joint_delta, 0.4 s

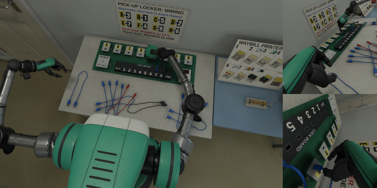R joints 93 22 -90 54 111 -41 -81, 723 -47 87, 55 0 -84, 0 100 0, 13, tips 15 27 125, 15 66 126, 7 43 74, -10 40 66, -21 39 59. L joints 67 102 -56 94 143 -70 -42, 422 429 218, -7 -39 -92, -82 55 -17, 11, tips 15 -28 124, 15 -66 125, 7 -43 74, -10 -40 66, -22 -39 59. Torso joints 208. Base. Camera 98 -89 1061, 31 6 -95, 17 -98 0

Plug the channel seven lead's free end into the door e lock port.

R484488511470506498472499t500500500i500500500m500500500r500500500l500500499 L500500500500500500500501t500500500i500500500m500500499l500500500 B500500500
